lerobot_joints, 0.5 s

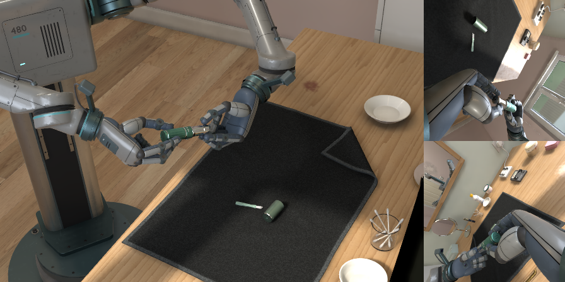R joints 124 22 52 94 -11 -7 65, 600 139 194, -7 98 -16, 86 -2 -51, 15, tips 15 33 122, 24 64 123, 6 63 123, -8 29 64, -17 30 57. L joints 126 66 39 87 21 -64 81, 593 220 172, 13 -95 28, -36 21 91, 18, tips 14 -30 122, 24 -63 123, 6 -64 122, -8 -30 71, -18 -30 63. Torso joints 635. Camera 1524 -170 961, -71 30 -63, 43 90 -5
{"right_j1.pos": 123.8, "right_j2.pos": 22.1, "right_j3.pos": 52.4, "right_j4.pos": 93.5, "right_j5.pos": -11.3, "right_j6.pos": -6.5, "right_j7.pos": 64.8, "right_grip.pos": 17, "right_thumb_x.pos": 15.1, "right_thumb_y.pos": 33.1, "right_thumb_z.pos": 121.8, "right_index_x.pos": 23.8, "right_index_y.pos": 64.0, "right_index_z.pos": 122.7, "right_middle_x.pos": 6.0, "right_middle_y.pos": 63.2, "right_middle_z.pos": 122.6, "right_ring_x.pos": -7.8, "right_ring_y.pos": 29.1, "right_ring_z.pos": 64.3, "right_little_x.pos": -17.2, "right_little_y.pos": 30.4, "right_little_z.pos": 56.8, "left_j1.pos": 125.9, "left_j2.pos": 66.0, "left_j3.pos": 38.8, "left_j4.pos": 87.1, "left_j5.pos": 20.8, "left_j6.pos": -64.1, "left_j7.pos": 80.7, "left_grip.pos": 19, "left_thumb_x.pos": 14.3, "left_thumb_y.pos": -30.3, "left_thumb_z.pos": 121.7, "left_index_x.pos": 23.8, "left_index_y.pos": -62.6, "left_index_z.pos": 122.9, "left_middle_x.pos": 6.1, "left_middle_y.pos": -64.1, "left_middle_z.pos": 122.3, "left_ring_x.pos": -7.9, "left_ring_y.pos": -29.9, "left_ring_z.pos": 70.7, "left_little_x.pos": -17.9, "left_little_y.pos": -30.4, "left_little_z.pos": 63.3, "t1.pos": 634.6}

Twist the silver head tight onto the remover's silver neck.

{"right_j1.pos": 123.8, "right_j2.pos": 22.1, "right_j3.pos": 52.4, "right_j4.pos": 93.6, "right_j5.pos": -11.3, "right_j6.pos": -6.5, "right_j7.pos": 64.8, "right_grip.pos": 1, "right_thumb_x.pos": 16.5, "right_thumb_y.pos": 43.6, "right_thumb_z.pos": 118.1, "right_index_x.pos": 22.6, "right_index_y.pos": 58.1, "right_index_z.pos": 120.8, "right_middle_x.pos": 6.2, "right_middle_y.pos": 56.0, "right_middle_z.pos": 119.5, "right_ring_x.pos": -8.8, "right_ring_y.pos": 29.2, "right_ring_z.pos": 63.9, "right_little_x.pos": -16.8, "right_little_y.pos": 30.6, "right_little_z.pos": 57.8, "left_j1.pos": 125.9, "left_j2.pos": 66.0, "left_j3.pos": 38.8, "left_j4.pos": 87.1, "left_j5.pos": 20.8, "left_j6.pos": -64.1, "left_j7.pos": 80.6, "left_grip.pos": 25, "left_thumb_x.pos": 14.4, "left_thumb_y.pos": -28.5, "left_thumb_z.pos": 121.8, "left_index_x.pos": 23.8, "left_index_y.pos": -66.6, "left_index_z.pos": 122.9, "left_middle_x.pos": 6.1, "left_middle_y.pos": -66.6, "left_middle_z.pos": 122.3, "left_ring_x.pos": -8.5, "left_ring_y.pos": -30.0, "left_ring_z.pos": 76.4, "left_little_x.pos": -18.0, "left_little_y.pos": -31.4, "left_little_z.pos": 65.5, "t1.pos": 634.6}
